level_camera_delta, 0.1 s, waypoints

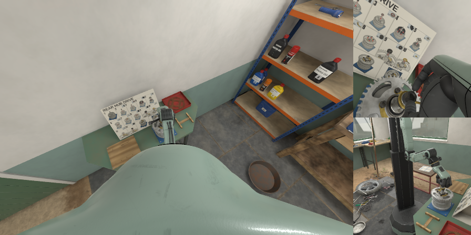R -105 791 477, 1 100 -1, -27 1 96, 13, tips 22 34 129, 23 79 131, 8 52 89, -13 49 79. Base. Head -3 58. Camera 992, 0 85 53, 100 0 0

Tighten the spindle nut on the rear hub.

R499500502500439501501t500499500i499499500m500500500r500500500 B500500501 E501499
